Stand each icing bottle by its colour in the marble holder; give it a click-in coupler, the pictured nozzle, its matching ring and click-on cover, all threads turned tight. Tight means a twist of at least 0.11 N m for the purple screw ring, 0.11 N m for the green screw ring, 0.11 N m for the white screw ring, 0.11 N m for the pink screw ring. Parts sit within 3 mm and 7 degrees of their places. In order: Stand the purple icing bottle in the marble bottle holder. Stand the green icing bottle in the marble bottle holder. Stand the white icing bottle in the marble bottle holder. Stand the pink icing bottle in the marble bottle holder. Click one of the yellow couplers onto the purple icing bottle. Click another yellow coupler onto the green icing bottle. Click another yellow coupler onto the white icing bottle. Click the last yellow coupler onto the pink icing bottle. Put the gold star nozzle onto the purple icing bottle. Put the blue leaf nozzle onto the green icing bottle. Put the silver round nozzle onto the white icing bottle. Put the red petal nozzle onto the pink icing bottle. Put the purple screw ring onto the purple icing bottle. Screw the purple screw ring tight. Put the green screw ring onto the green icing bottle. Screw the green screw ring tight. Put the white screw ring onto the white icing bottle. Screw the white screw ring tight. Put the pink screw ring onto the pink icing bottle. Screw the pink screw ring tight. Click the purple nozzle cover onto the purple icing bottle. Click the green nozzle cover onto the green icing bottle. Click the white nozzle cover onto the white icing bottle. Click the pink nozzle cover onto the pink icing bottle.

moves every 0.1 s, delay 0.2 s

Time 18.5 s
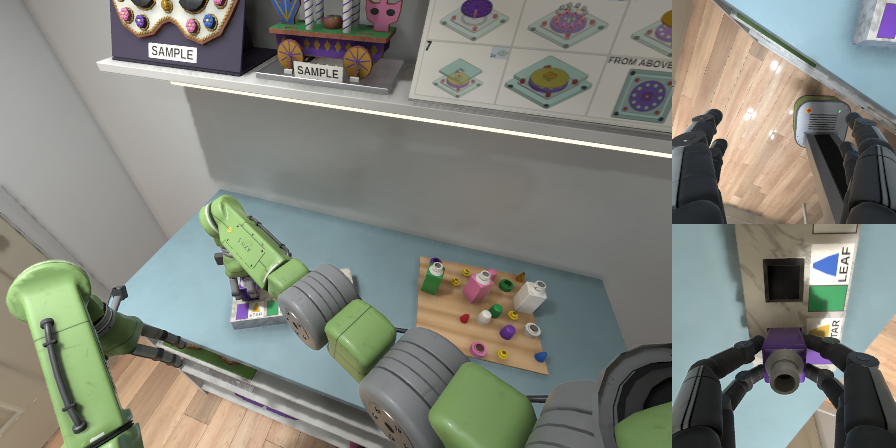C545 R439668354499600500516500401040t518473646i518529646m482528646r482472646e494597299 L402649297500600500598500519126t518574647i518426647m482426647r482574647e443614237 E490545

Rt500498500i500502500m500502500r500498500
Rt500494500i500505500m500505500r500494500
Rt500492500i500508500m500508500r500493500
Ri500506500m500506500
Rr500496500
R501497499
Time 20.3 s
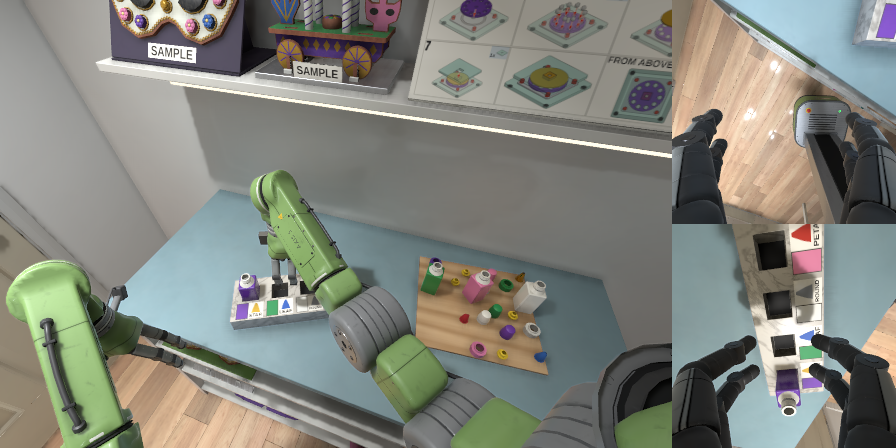C545 R467653356499600500506500400058t518463646i518537646m482536646r482463646e512605294 L401649297500600500598500519126t518574647i518426647m482426647r482574647e442614237 E490545

R557501506499507499500
R557501508500507499500
R556501511500508499500
R555501513499508499500
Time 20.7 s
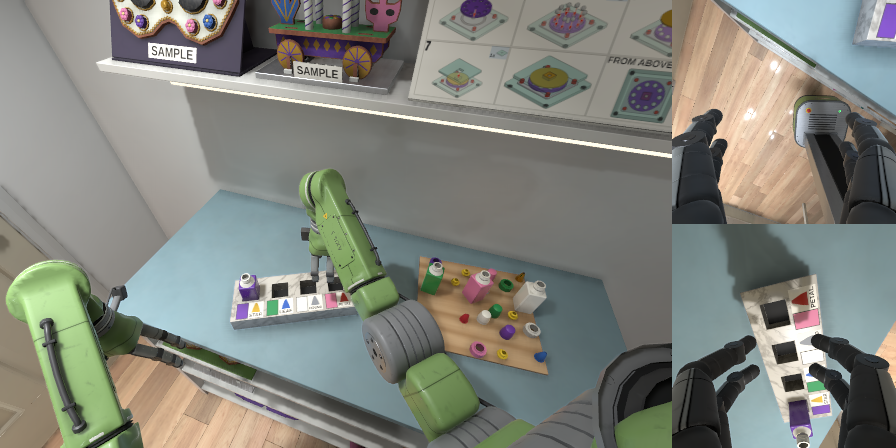C545 R494653360499600500494500400058t518463646i518537646m482536646r482463646e524609291 L401649297500600500598500519126t518574647i518426647m482426647r482574647e442614237 E490545

R555500513499507500500e521496507
R555500512500507500500e521496506
R555500509501507499500e521498505
R555501506500507499500e521500504
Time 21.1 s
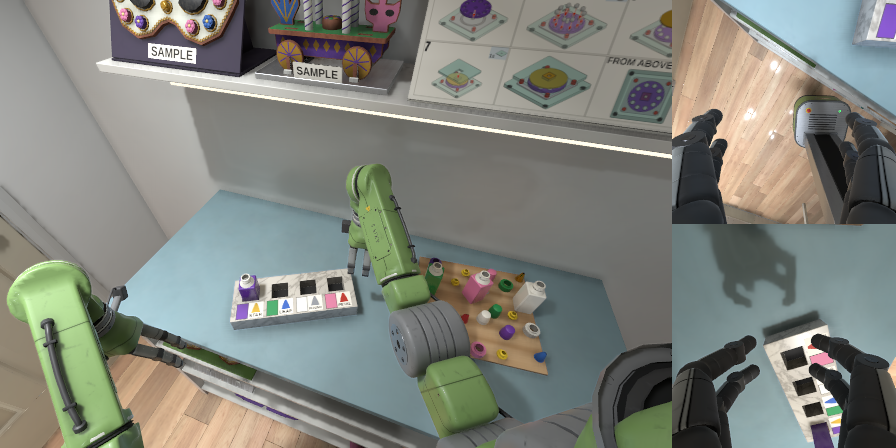C545 R517654366498600500483499401058t518463646i518537646m482536646r482463646e534609292 L401650297500600500598500519126t518574647i518426647m482426647r482574647e442614237 E490545

R555500504500507499500e521498503 Le499501501
R555500502500506499500
R554500499501506500500
R551500496501506500500
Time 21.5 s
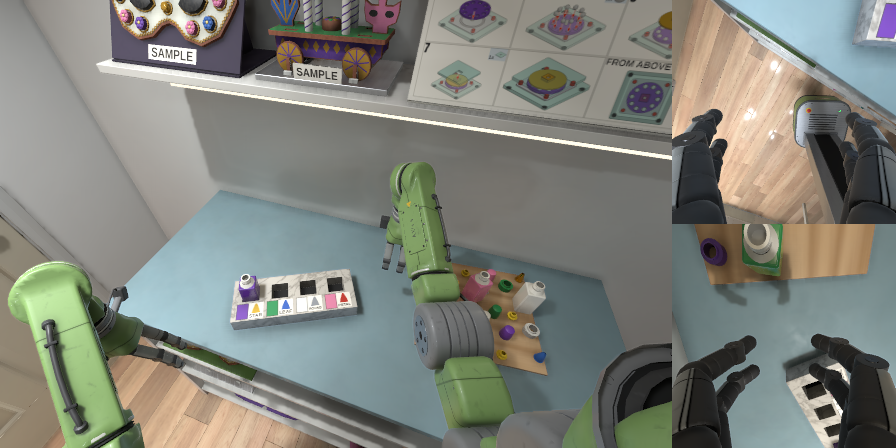C545 R538655369499600500474499404058t518463646i518537646m482536646r482463646e543609294 L401650297500600500598500519126t518574647i518426647m482426647r482574647e442614237 E490545

R544500494500505499500
R536500493500504499500
R526500493500503499500
R518500494500502499500
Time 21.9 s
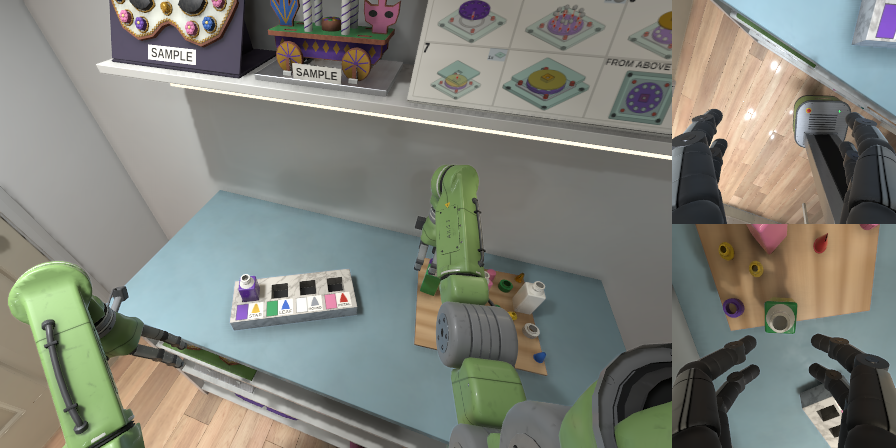C545 R561656368499600500465500406058t518463646i518537646m482536646r482463646e552609293 L401650297500600500598500519126t518574647i518426647m482426647r482574647e442615237 E490545

R509500496
hold
hold
hold
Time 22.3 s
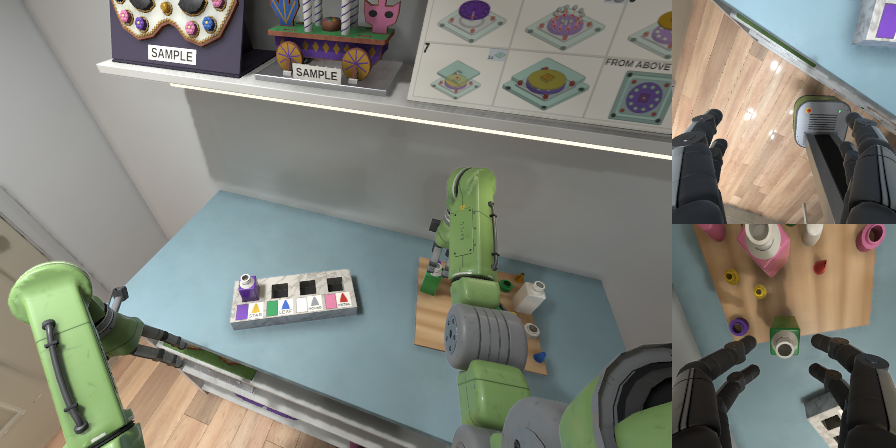C545 R568656366499600500463500407058t518463646i518537646m482536646r482463646e555609292 L401650297500600500598500519126t518574647i518426647m482426647r482574647e442615237 E490545

R499509499500501500500
R498519498500502500500
R499525498
R500526499500501500500
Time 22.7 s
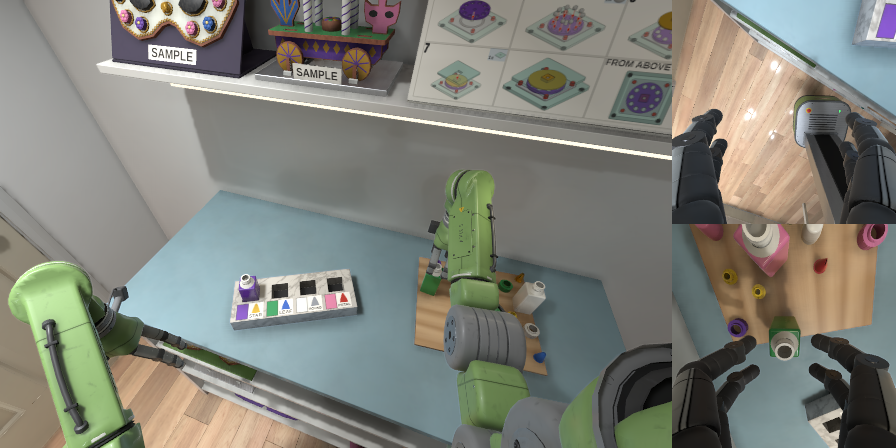C545 R568659366500600500462500408058t518463646i518537646m482536646r482463646e555610292 L401650297500600500598500519126t518574647i518426647m482426647r482574647e442615237 E490545

R500522499
R500516499
R500508499
hold
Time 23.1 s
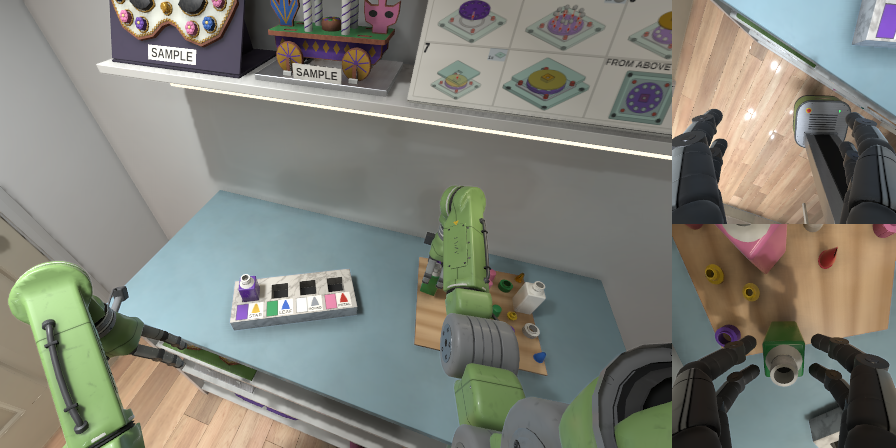C545 R568669366500600500461499408058t518463646i518537646m482536646r482463646e555615291 L401650297500600500598500519126t518574647i518426647m482426647r482574647e442615237 E490545

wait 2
Rt500505500i500495500m500495500r500505500
Rt500511500i500489500m500489500r500511500
Rt500511500i500488500m500489500r500512500
Rt500503499i500495499m500495499r500505499
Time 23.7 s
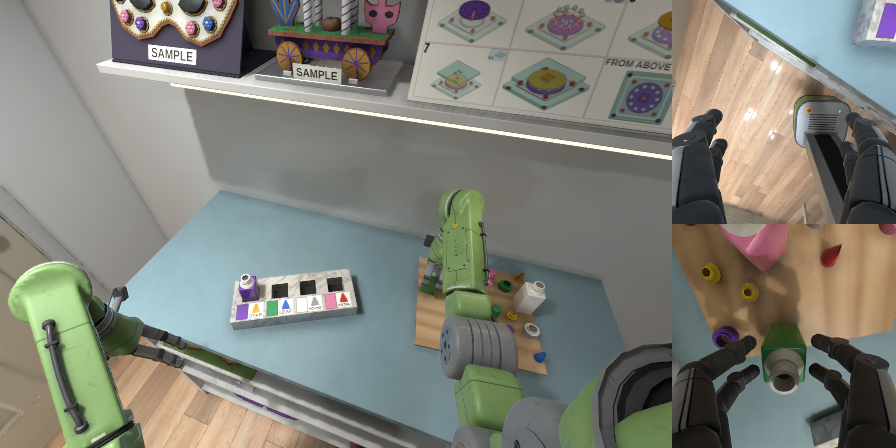C545 R568670366500600500461500408056t518464646i518536646m482536646r482464646e555617291 L401650297500600500598500519126t518574647i518426647m482426647r482574647e442615237 E490545

Rt500506499i500490498m500490498r500510498
Rt500510497i500484496m500484496r500516496
R499494499t500511497i500484496m500484496r500516496
R497485498
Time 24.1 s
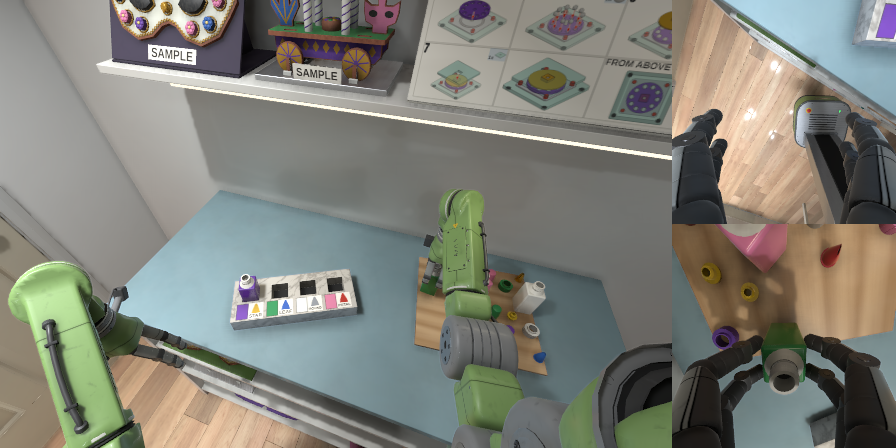C545 R568670366500600500461500408041t518471646i518529646m482528646r482471646e555617291 L401650297500600500598500519126t518574647i518426647m482426647r482574647e442615237 E490545

R489478498500498500500
R476476497500497500500
R463480496500495499500
R453487495500494499500
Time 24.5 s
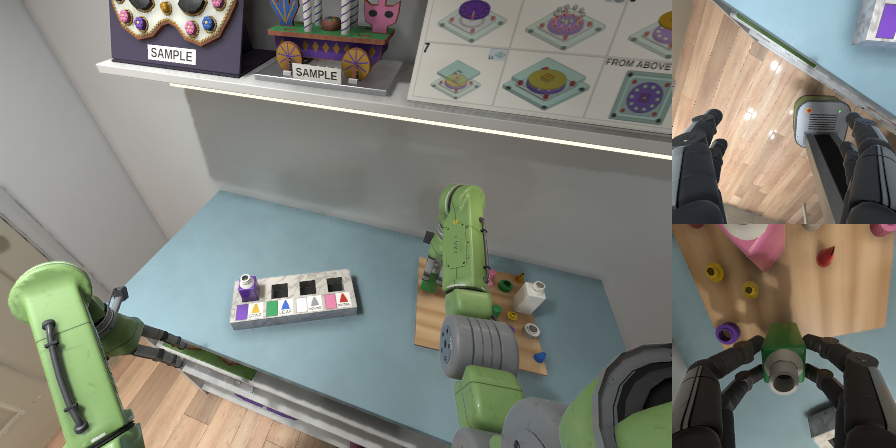C545 R566666366500600500462500408038t518473646i518527646m482527646r482473646e554615290 L401650297500600500598500519126t518574647i518426647m482426647r482574647e442615237 E490545

R447491495500493500500
R446493495500492501500
R447492496500492501500
R447493495500492500500
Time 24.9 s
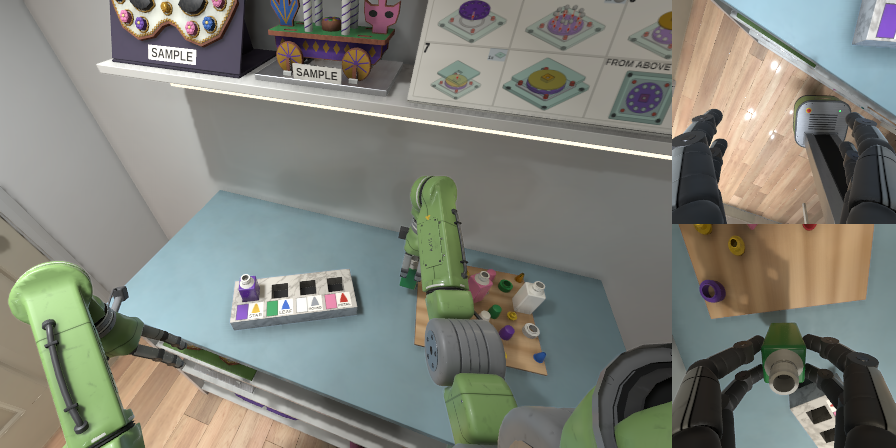C545 R547660364501600500470500405038t518473646i518527646m482527646r482473646e547613289 L401650297500600500598500519126t518574647i518426647m482426647r482574647e442615237 E490545

R447493495500492500500
R447494494500492501500
R447495495500491501500
R447496495500491501500
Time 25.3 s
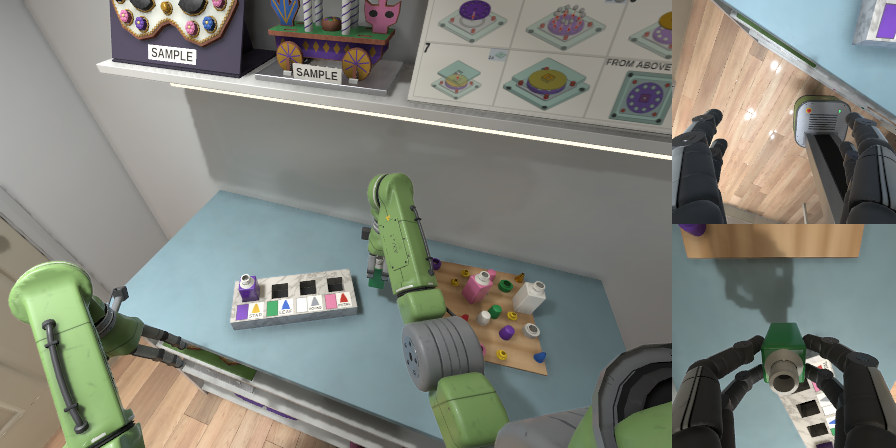C545 R527657362501600500480500402038t518473646i518527646m482527646r482473646e538612288 L401650297500600500598500519126t518574647i518426647m482426647r482574647e442615237 E490545

R447496495500492501500
R447497495500492501500
R447497495500492501500
R447496494500492501500
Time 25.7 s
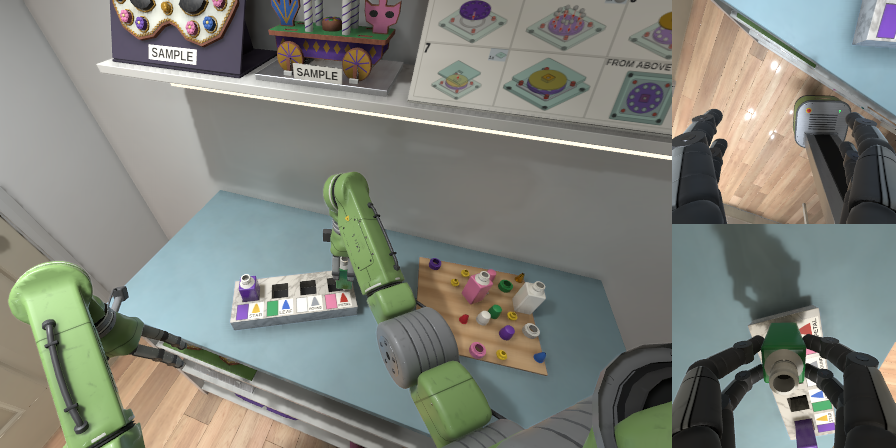C545 R501656360500600500494500400038t518473646i518527646m482527646r482473646e529611290 L401650297500600500598500519126t518574647i518426647m482426647r482574647e442615237 E490545

R448496495501492500500
R450497495501493500500
R455498495500494501500e476487507 Le499501501
R463501496500495501500e479488506
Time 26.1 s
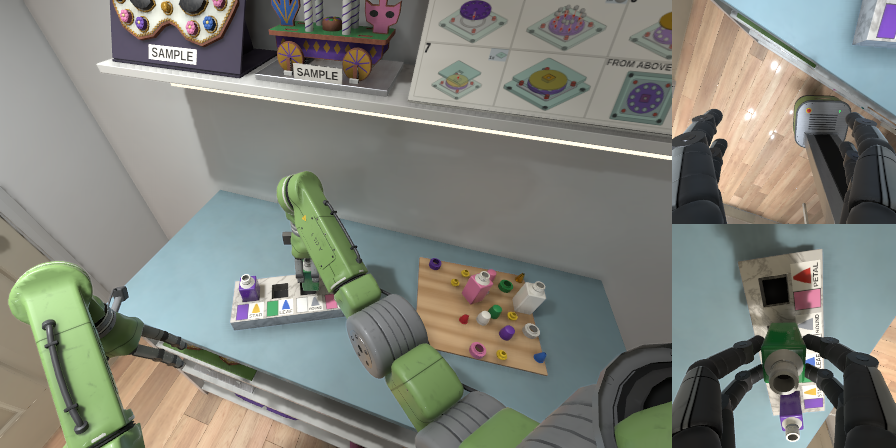C545 R478655358501600500506500400038t518473646i518527646m482527646r482473646e517608293 L401650297500600500598500519126t518574647i518426647m482426647r482574647e442615237 E490545

R472503497501496501500 Le500498501
R482506498501497501500
R491504499
R498502499
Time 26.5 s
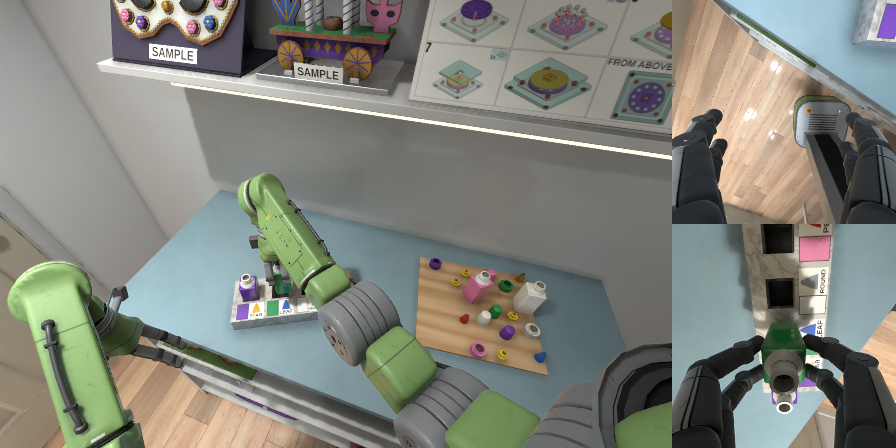C545 R461656356501600500514500401038t518473646i518527646m482527646r482473646e508603295 L401650297500600500598500519126t518574647i518426647m482426647r482574647e443614237 E490545

R501499499500500501500
hold
hold
hold
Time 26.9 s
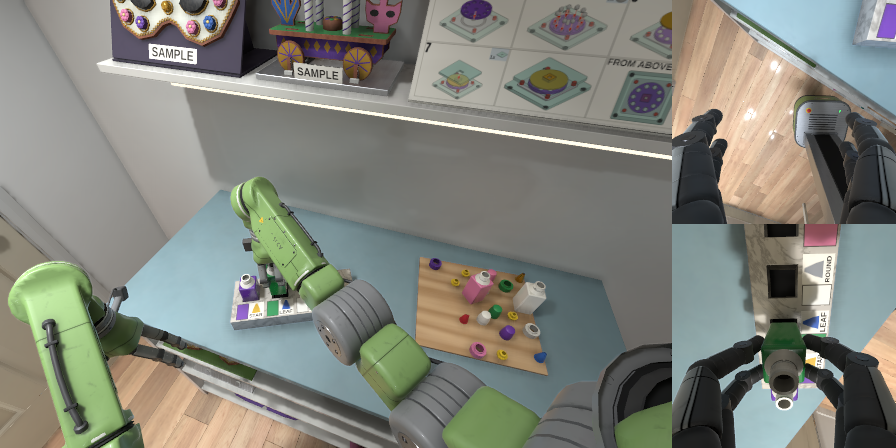C545 R458657356500600500515500401038t518473646i518527646m482527646r482473646e506603296 L402650297500600500598500519126t518574647i518426647m482426647r482574647e442614237 E490545

hold
R503498499
hold
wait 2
R502508500
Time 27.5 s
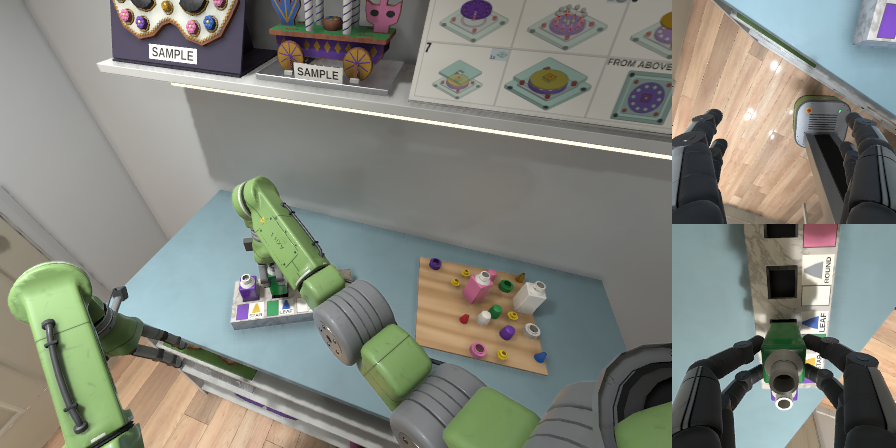C545 R459657356500600500515500401038t518473646i518527646m482527646r482473646e506603296 L401650297500600500598500519126t518574647i518426647m482426647r482574647e442614237 E490545

R502517500
R502520499
R502517499
R501515499
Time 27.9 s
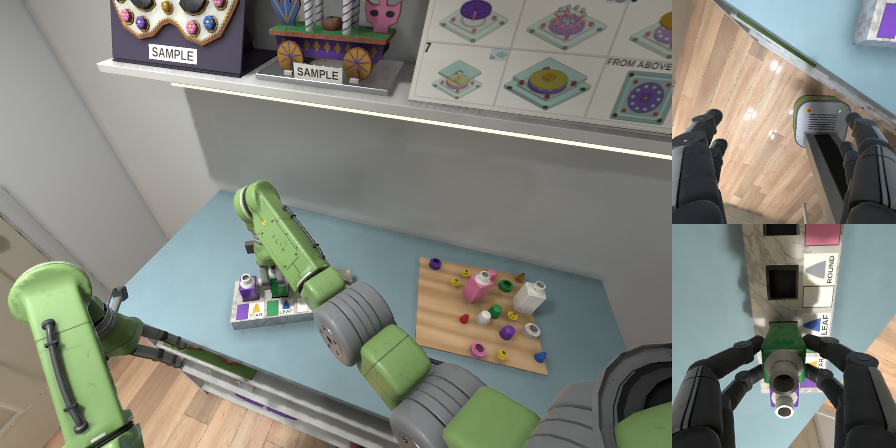C545 R459661356500600500515500401038t518473646i518527646m482527646r482473646e506605296 L401650297500600500598500519126t518574647i518426647m482426647r482574647e442614237 E490545

R501513499
R501507499
hold
hold
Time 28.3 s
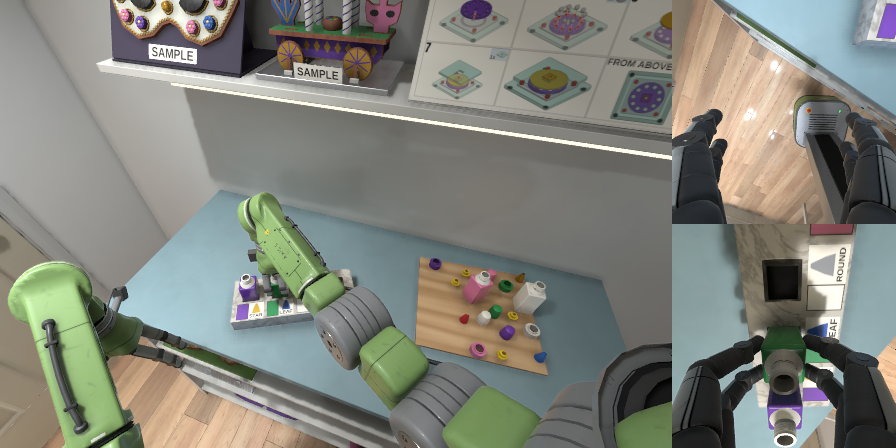C545 R459669356500600500515500401038t518473646i518527646m482527646r482473646e507608296 L401650297500600500598500519126t518574647i518426647m482426647r482574647e442614237 E490545

Rt500505499i500493498m500493498r500508498
Rt500501500i500499500m500500501r500501500
Rt500499500i500501500m500501500r500499500
Rt500498500i500501500m500501500r500498500
Rt500498500i500502500m500501500r500498500
Rt500497500i500502500m500502500r500498500
Rt500493500i500507500m500508500r500493500
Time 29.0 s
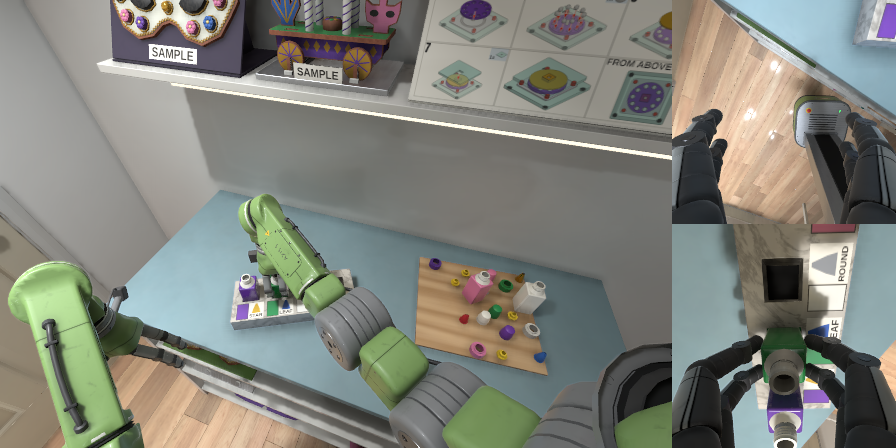C545 R459669357500600500515500401042t518471646i518529646m482529646r482471646e507608296 L401650297500600500598500519126t518574647i518426647m482426647r482574647e442614237 E490545

hold
hold
Ri500503500
R502494499
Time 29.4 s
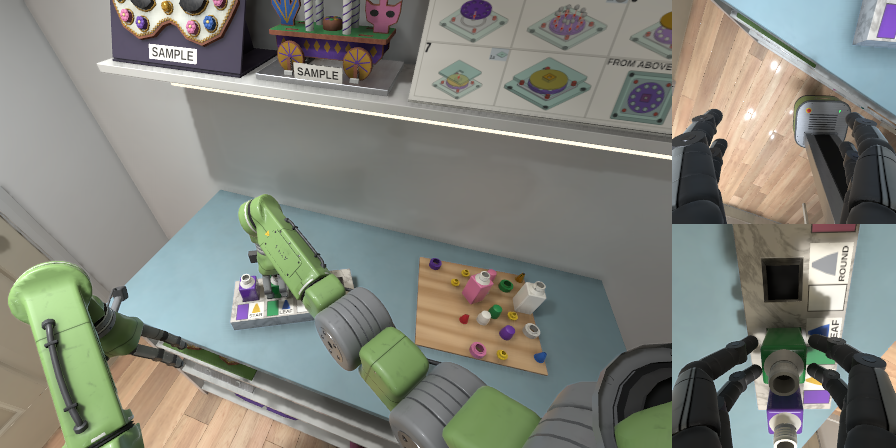C545 R459669356500600500515500401054t518465646i518535646m482535646r482465646e507608296 L401650297500600500598500519126t518574647i518426647m482426647r482574647e442614237 E490545

R501484499t500499500
R503473499
R507465498500501500500
R518468498500505500500
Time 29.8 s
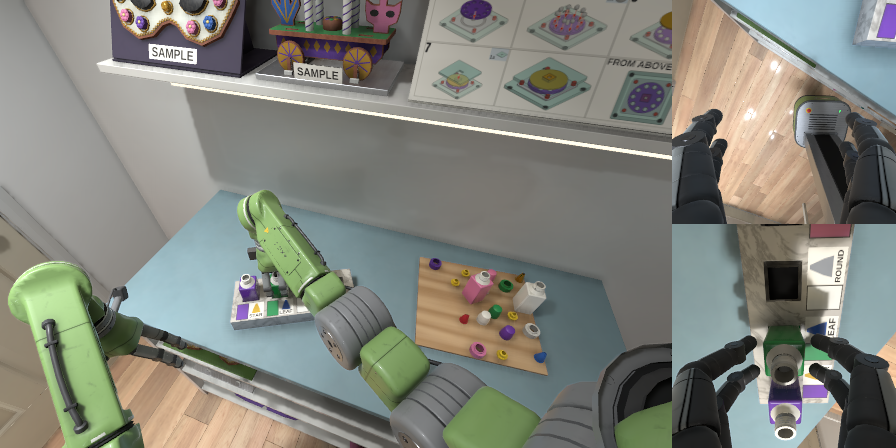C545 R459665356500600500515500401057t518464646i518537646m482537646r482464646e507607296 L401650297500600500598500519126t518574647i518426647m482426647r482574647e442614237 E490545

R533478498500509500500
R545489497499512500500
R553495497499515500500
R557498497499517500500
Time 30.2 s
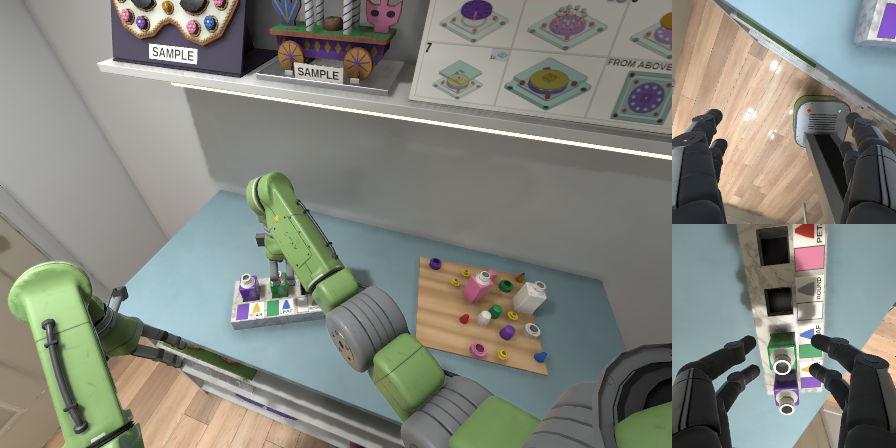C545 R469653356500600501506501400057t518463646i518537646m482537646r482464646e511605294 L402650297500600500598500519126t518574647i518426647m482426647r482574647e443614237 E490545

R557499497499517499500
R556499497499517499500
R556499497500517499500
R557499497500518499500
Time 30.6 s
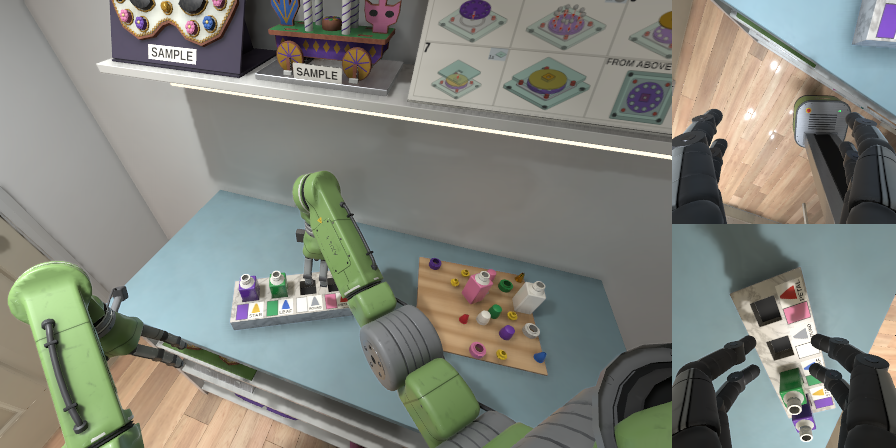C545 R488652356499600500485500401058t518463646i518537646m482537646r482464646e523609289 L401650297500600500598500519126t518574647i518426647m482426647r482574647e442614237 E490545

R557499497499519499500
R557499497499519499500
R557500497499518499500
R556500497500518500500
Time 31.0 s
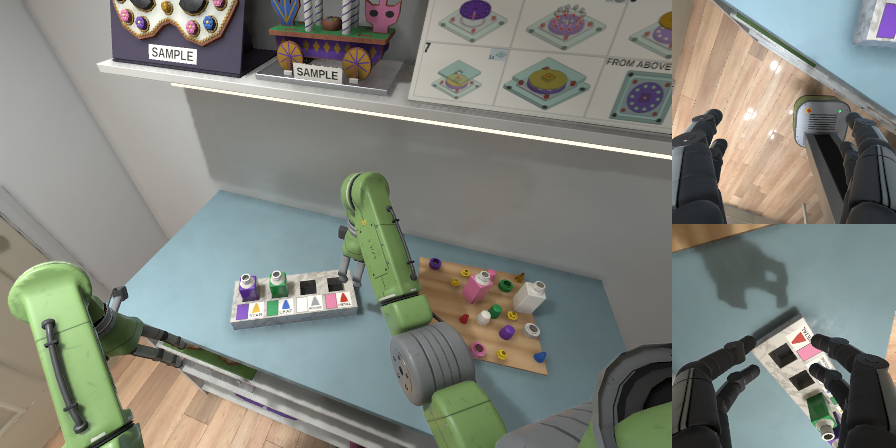C545 R515652355499600500457500410058t518463646i518537646m482537646r482464646e534612285 L401650297500600500598500519126t518574647i518426647m482426647r482574647e442614237 E490545

R556499497500519499500
R555498497500519499500
R555499496499519499500
R555499497500519499500
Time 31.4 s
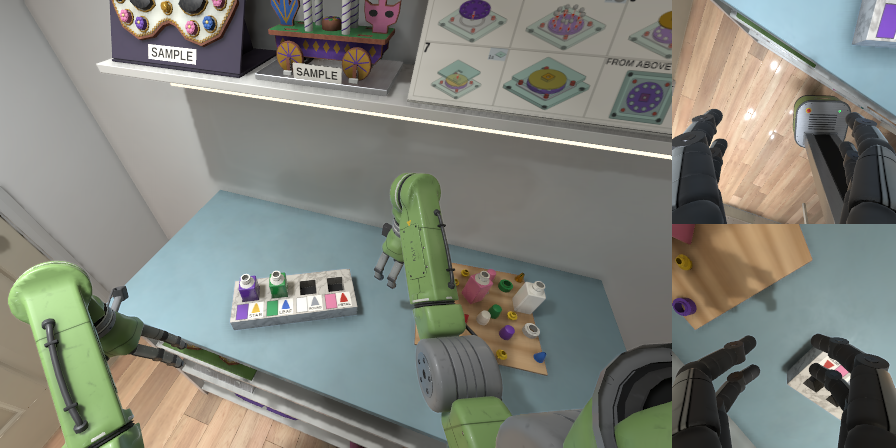C545 R539651355500600501434500425058t518463646i518537646m482537646r482464646e543613281 L401650297500600500598500519126t518574647i518426647m482426647r482574647e442614237 E490545

R555498497500519499500
R555498497500518500500
R555498497500518500500
R555498497500518499500
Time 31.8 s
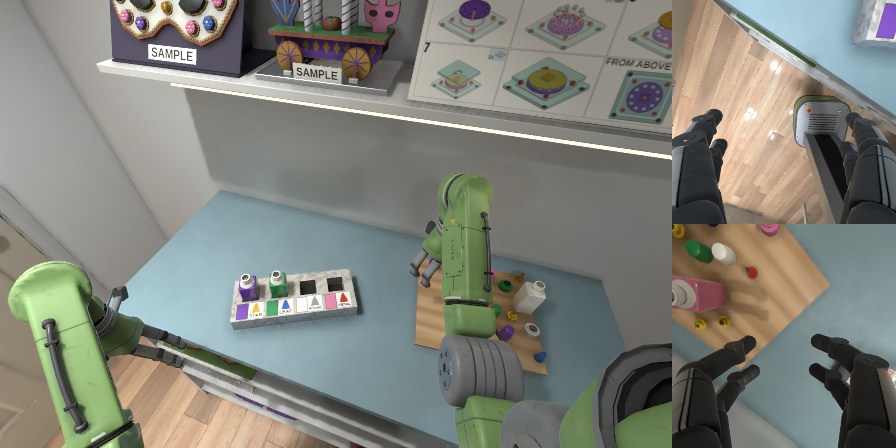C545 R563651354500600500415500447058t518463646i518537646m482537646r482464646e551613281 L401650297500600500598500519126t518574647i518426647m482426647r482574647e442614237 E490545

R554498496500518499500
R554498497500518499500
R554499497500518499500
R555499497500517499500
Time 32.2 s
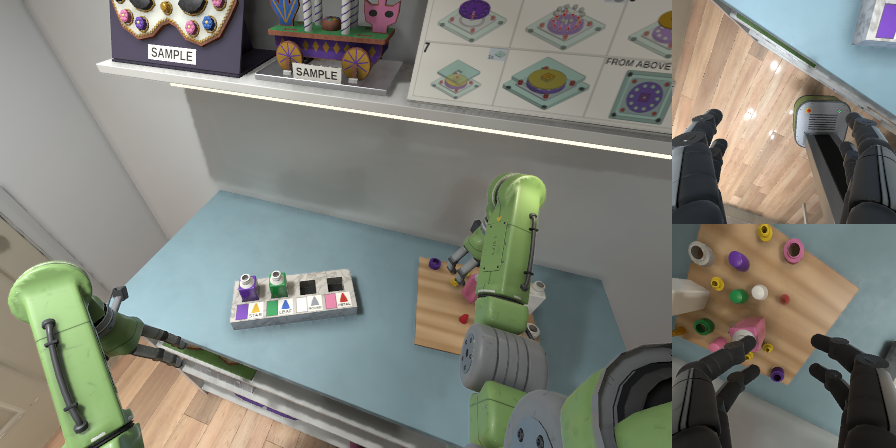C545 R586650353499600500404499472058t518463646i518537646m482537646r482464646e560612284 L401650297500600500598500519126t518574647i518426647m482426647r482574647e442614237 E490545

R555499496500517499500
R554499497500517499500
R552500497501516499500
R546502497501513499500
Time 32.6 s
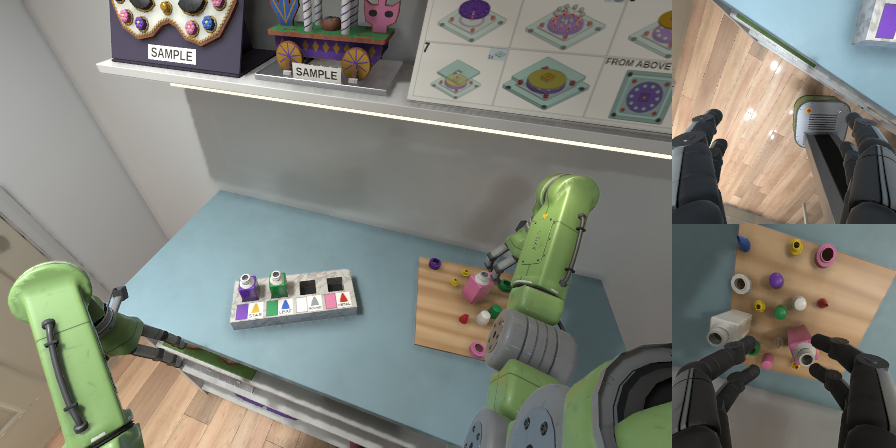C545 R610650353499600499400499497058t518463646i518537646m482537646r482464646e571611289 L401650297500600500598500519126t518574647i518426647m482426647r482574647e442614237 E490545

R538506497501511499500
R526509498500508499500
R515511499500504499500
R506509499501502499500
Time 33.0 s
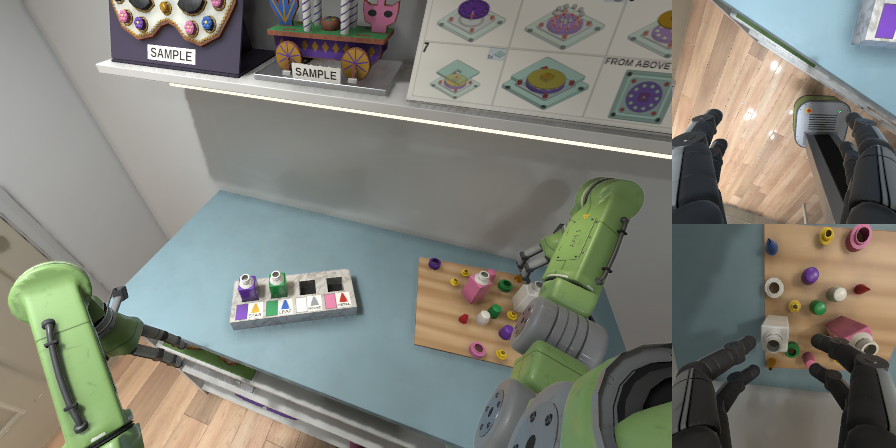C545 R629653352499600500401499516058t518463646i518537646m482537646r482464646e582609293 L401650297500600500598500519126t518574647i518426647m482426647r482574647e441614237 E490545

R501504499
hold
hold
hold
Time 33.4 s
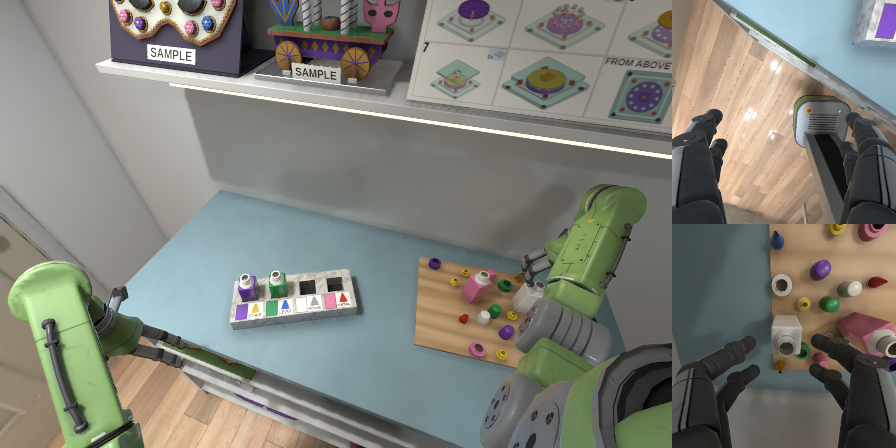C545 R632656352500600500402500519058t518463646i518537646m482537646r482464646e585610293 L401650297500600500598500519126t518574647i518426647m482426647r482574647e441614237 E490545

hold
R498499499
R497499499
hold
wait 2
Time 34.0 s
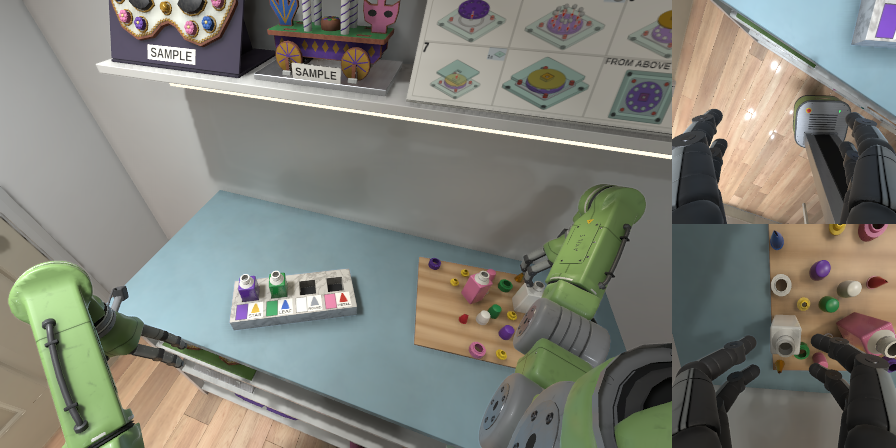C545 R631656352500600500402500519058t518463646i518537646m482537646r482464646e585610293 L401650297500600500598500519126t518574647i518426647m482426647r482574647e441614237 E490545

R498506497500503500500
R497514497500506500500
R498522497500505500500
R498526498
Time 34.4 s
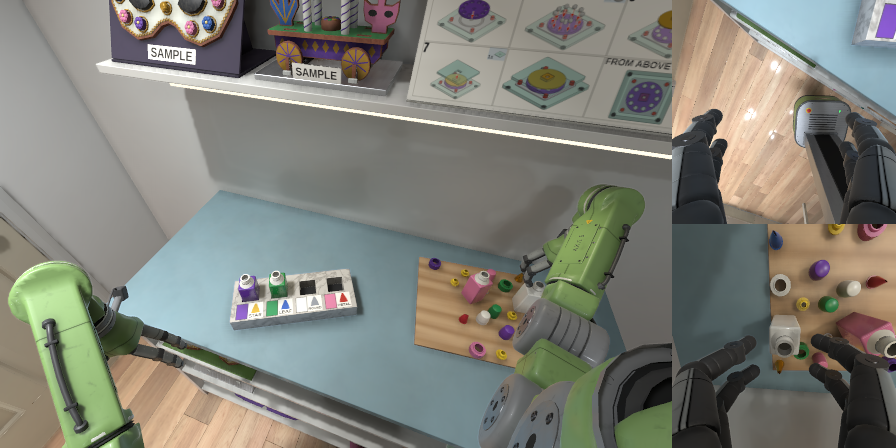C545 R631656352500600500402500520058t518463646i518537646m482537646r482464646e584611293 L401650297500600500598500519126t518574647i518426647m482426647r482574647e441614237 E490545

R499523499
R499517499
R499509499
hold
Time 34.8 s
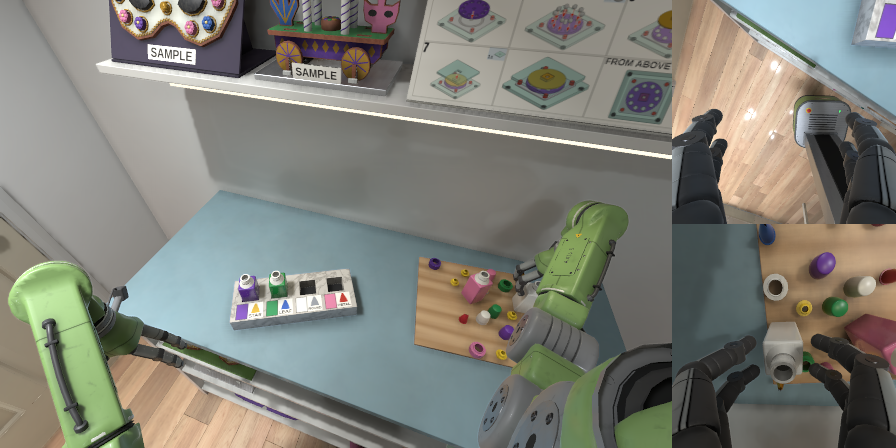C545 R631668352500600500403500525058t518463646i518537646m482537646r482464646e583616292 L401650297500600500598500519126t518574647i518426647m482426647r482574647e441614237 E490545

hold
hold
Rt500502500i500497500m500497500r500503500
Rt500508500i500492500m500492500r500508500
Rt500512500i500488500m500488500r500512500
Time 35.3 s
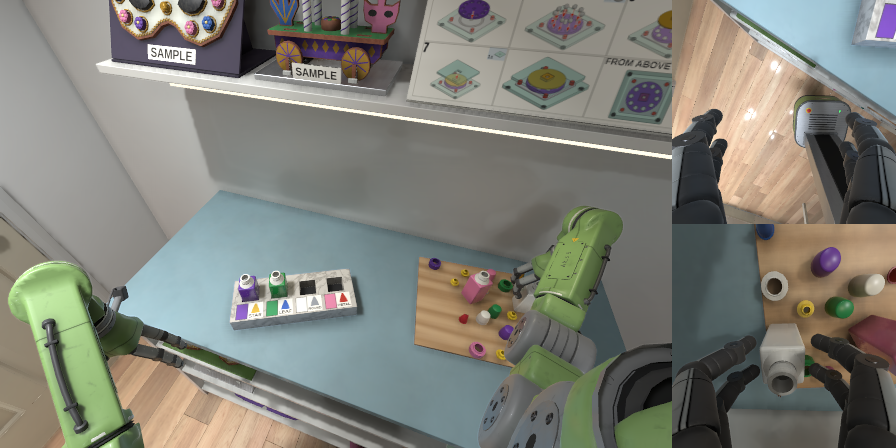C545 R631670352500600500403500525058t518463646i518537646m482537646r482464646e583617292 L401650297500600500598500519126t518574647i518426647m482426647r482574647e441614237 E490545

Rt500501500i500498500m500497500r500502500
Rt500504499i500492498m500492498r500508498
Rt500507498i500488497m500488497r500512497
R499497498t500511498i500484496m500484496r500516496
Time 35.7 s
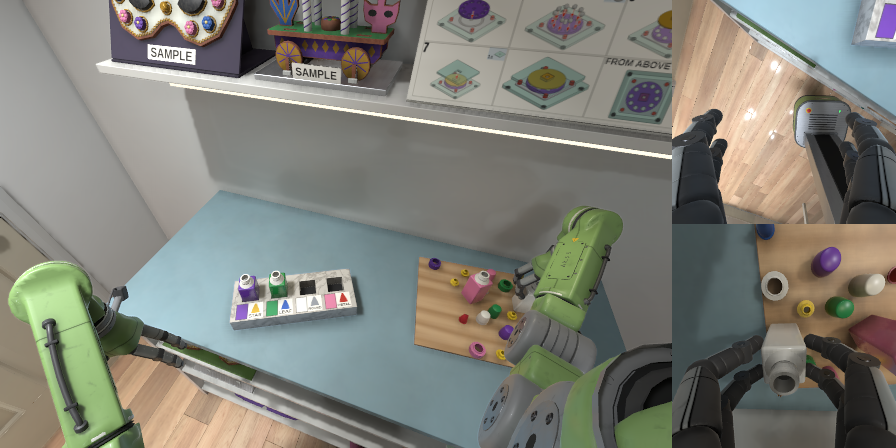C545 R631670352500600500403500525042t518471646i518529647m482529647r482471647e583617292 L401650297500600500598500519126t518574647i518426647m482426647r482574647e441614237 E490545

R500487499
R499476498
R493468496500498500500
R484464492500495500500
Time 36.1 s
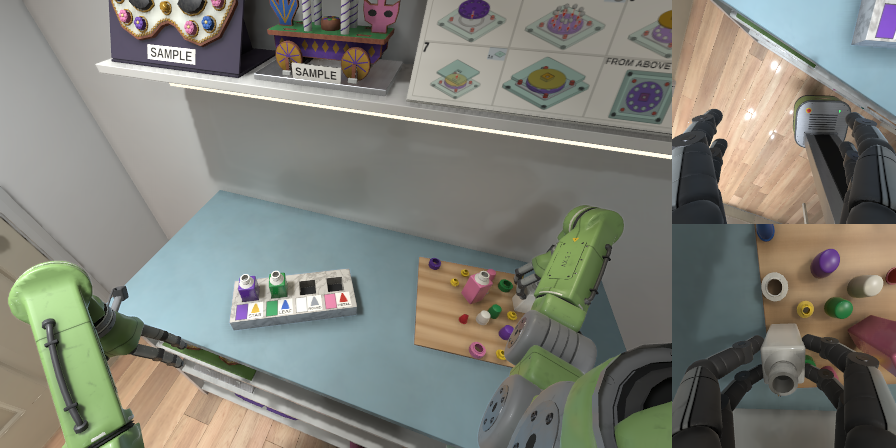C545 R631668352500600500403500525038t518472646i518526646m482527646r482473646e583617291 L401650297500600500598500519126t518574647i518426647m482426647r482574647e441614237 E490545

R470469486500490500500
R456479481500485500500
R448489480499482500500
R446495482499481500500
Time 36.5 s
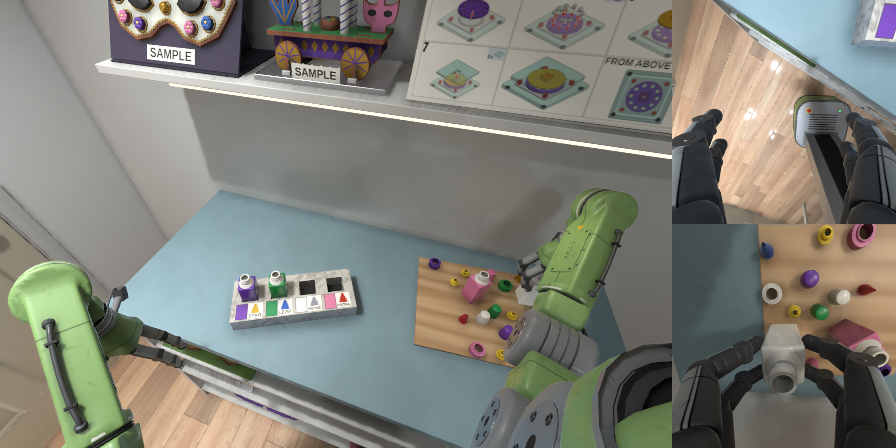C545 R626656350501600501402500520038t518472646i518526646m482526646r482473646e579614289 L401650297500600500598500519126t518574647i518426647m482426647r482574647e441614237 E490545

R446499485499481501500
R446500487499480501500
R446501490499480501500
R447501492499480501500
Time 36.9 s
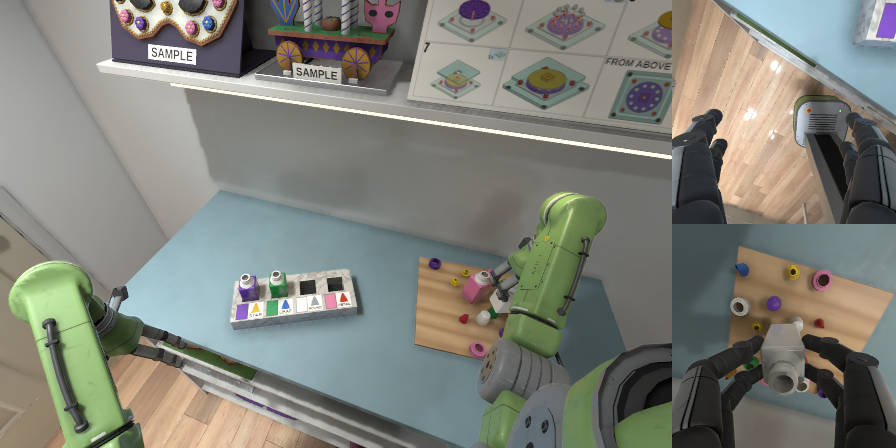C545 R603653341501600501400501491038t518472646i518526646m482526646r482473646e566616278 L401650297500600500598500519126t518574647i518426647m482426647r482574647e442614237 E490545

R447502495499480501500
R447503497499480501500
R448503499500481501500
R449503501500481501500
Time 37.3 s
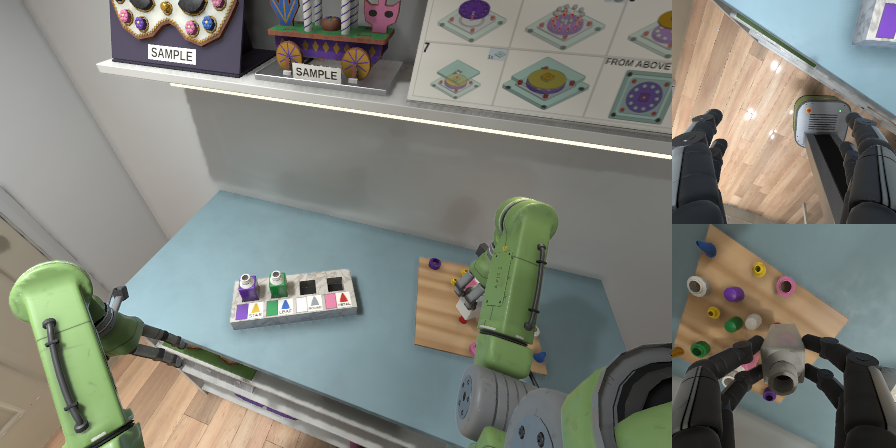C545 R583653338501600501406501466038t518472646i518526646m482526646r482473646e555617270 L401650297500600500598500519126t518574647i518426647m482426647r482574647e442614237 E490545

R450502503500480501500
R451500504500480501500
R451498506500481501500
R450496508500481500500
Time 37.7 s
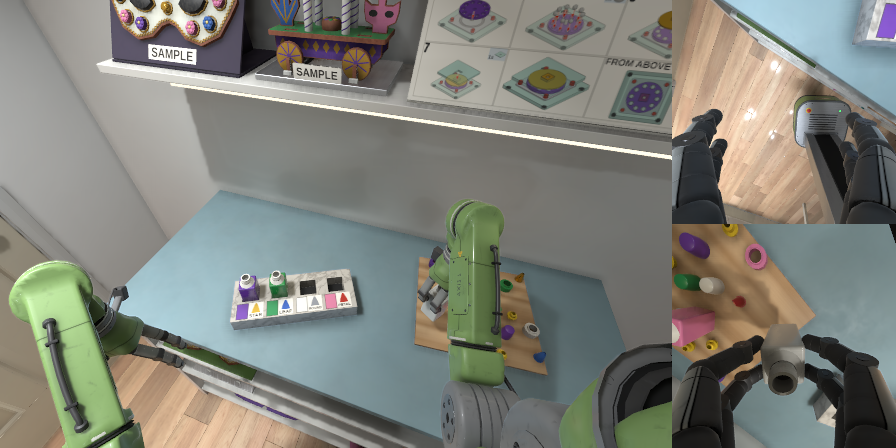C545 R558655339501600500422501437038t518472646i518526646m482526646r482473646e549618266 L401650297500600500598500519126t518574647i518426647m482426647r482574647e442614238 E490545

R450494509500481500500
R451494510500481501500
R451494511500481501500
R451495512500481501500
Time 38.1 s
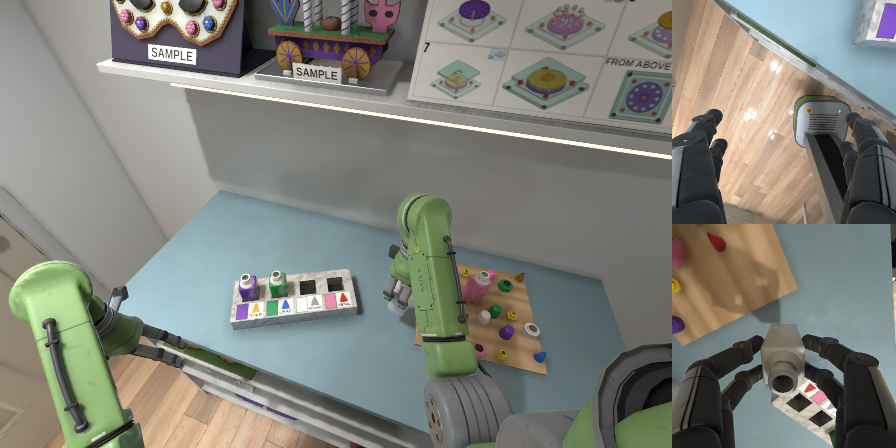C545 R537654342501600500443501418038t518472646i518526646m482526646r482473646e544617269 L401650297500600500598500519126t518574647i518426647m482426647r482574647e442614237 E490545

R451496514500480501500
R451496515501481501500
R450497516501481501500
R449497516501481501500
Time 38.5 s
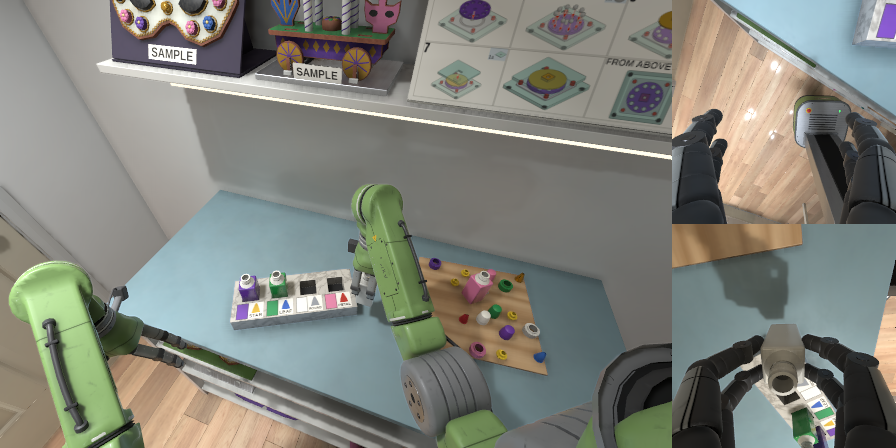C545 R515652347501600499469500405038t518472646i518526646m482526646r482473646e536614277 L401650297500600500598500519126t518574647i518426647m482426647r482574647e442614237 E490545

R449497517500481501500
R452498517500483501500
R459502515501486501500
R469508511501489501500
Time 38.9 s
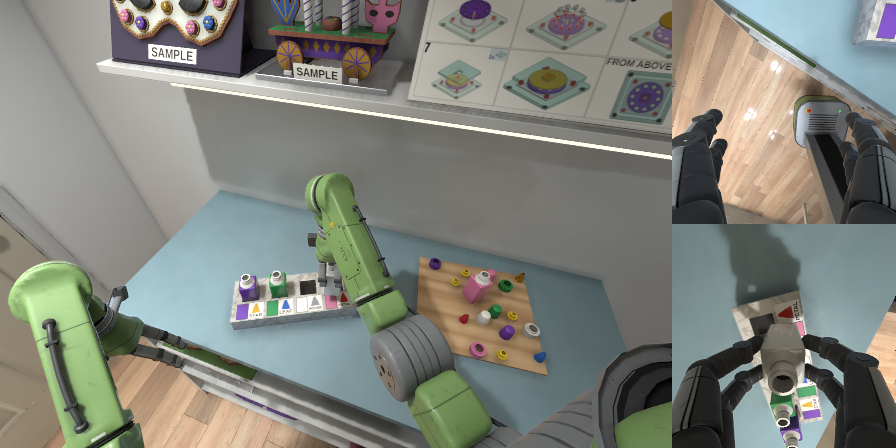C545 R493651354501600499497499400038t518472646i518526646m482526646r482473646e525610288 L401650297500600500598500519126t518574647i518426647m482426647r482574647e442614237 E490545

R481512506501493501500
R492512503501497501500
R499507501
R502502500501500501500
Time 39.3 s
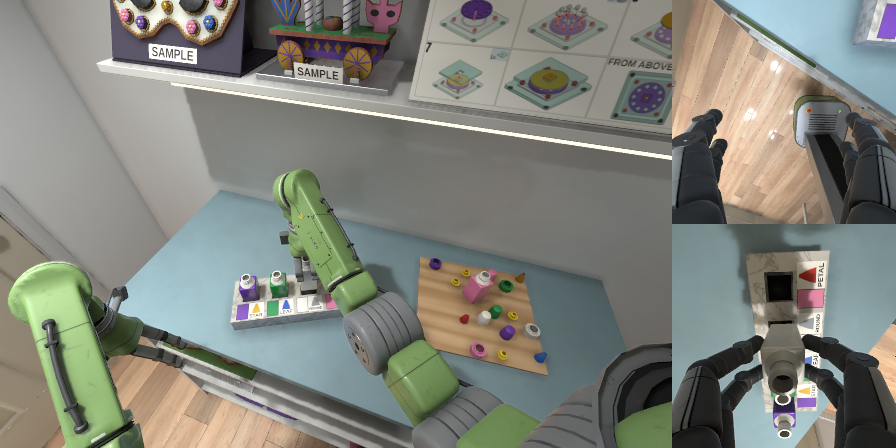C545 R479655358501600499515499401038t518472646i518526646m482526646r482473646e517608294 L401650297500600500598500519126t518574647i518426647m482426647r482574647e443614237 E490545

hold
hold
hold
hold
